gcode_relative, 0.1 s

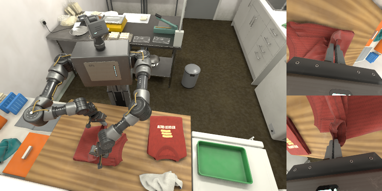R 357 -40 151, 6 30 -95, -16 -94 -31, 2. L 573 -68 147, -8 -46 -88, -15 -87 47, 7. Base. Camera 862 261 1143, -61 -1 -79, 3 100 -3

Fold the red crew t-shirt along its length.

T1 G91 G1 X-0.4 Y-2.4 Z0.4 A0.0 B0.2 C-0.4 S4.5
T2 G91 G1 X-0.7 Y-4.0 Z0.3 A0.1 B0.0 C-0.3 S5.9
M100 (base) 0.0 0.0 0.2
